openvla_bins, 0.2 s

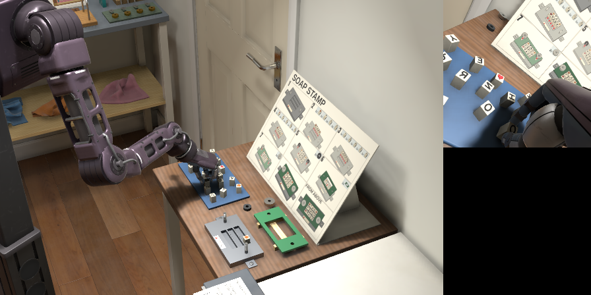R -41 89 1807, 5 82 57, 96 -19 19, 3, tips 12 27 104, 13 49 106, 5 37 59, -9 34 53, -18 32 48. Base. Camera 1140, -3 -82 -57

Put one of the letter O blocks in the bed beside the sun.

131 115 112 128 128 128 0 128 128 128 128 128 128 128 128 127 128 128 127 128 129 127 128 128 128
